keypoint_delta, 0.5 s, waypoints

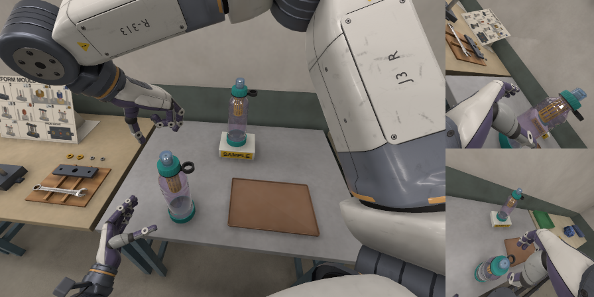R -145 264 330, -1 100 0, 77 1 64, 60, tips 15 9 125, 23 85 125, 6 85 125, -10 40 66, -21 40 59. L -226 496 254, 71 -4 70, 70 2 -71, 96, tips 15 12 123, 21 -105 124, 4 -106 126, -13 -107 121, -28 -104 102. Base. Head -25 44. Camera 632, 0 69 72, 100 0 0

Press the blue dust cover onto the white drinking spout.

done
